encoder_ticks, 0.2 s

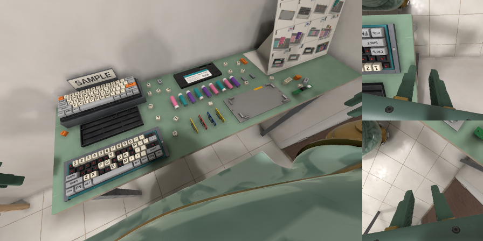R joints 53 143 -74 120 -81 66 -88, 176 -584 129, 0 -1 -100, 71 -70 1, 30. L joints -6 112 11 136 120 -81 59, 368 343 97, 1 1 -100, 25 97 2, 23. Torso joints 223. Base. Head -24 60. Camera 178 -27 439, 46 -20 -87, -40 -92 0
2650,3670,1205,3419,1124,2802,1050,30,1979,3322,2172,3593,3416,1124,2723,23,223,0,0,2048,1778,2732

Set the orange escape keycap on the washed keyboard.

2650,3670,1204,3419,1124,2801,1050,30,1866,3341,2229,3595,3347,1188,2715,23,224,0,0,2048,1779,2731
